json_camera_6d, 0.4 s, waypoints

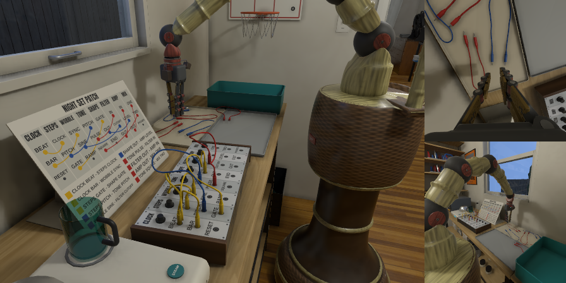R -146 -125 1138, 1 91 41, 82 23 -52, 24. Base. Camera 1318, 0 -91 -42
{"arm": {"position": [-0.146, -0.125, 1.138], "rotation": [0.570, -0.342, 0.747, 0.821, 0.226, -0.524], "gripper": 0.024}, "base": [0.000, 0.000, 0.000]}

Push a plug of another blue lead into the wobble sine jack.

{"arm": {"position": [-0.147, -0.100, 1.161], "rotation": [0.599, -0.342, 0.724, 0.801, 0.252, -0.543], "gripper": 0.024}, "base": [0.000, 0.000, 0.000]}
